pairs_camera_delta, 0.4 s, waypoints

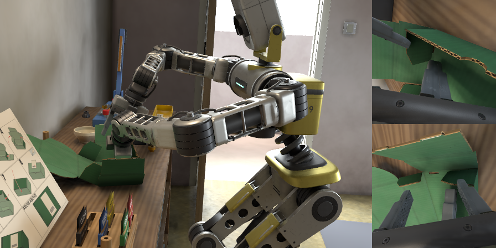R -222 39 1388, -44 89 10, 86 38 34, 72. L -209 101 1366, -21 49 85, 13 87 -47, 0. Base. Camera 1203, 5 -96 -26

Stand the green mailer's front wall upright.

R: position x=-4 y=+11 z=+3 rotation rx=-0.4 ry=+0.3 rz=+1.0 grip=+1 | L: position x=-2 y=-6 z=-2 rotation rx=-1.0 ry=+0.0 rz=-0.5 | base forward=+0 left=+0 turn_left=+0.0
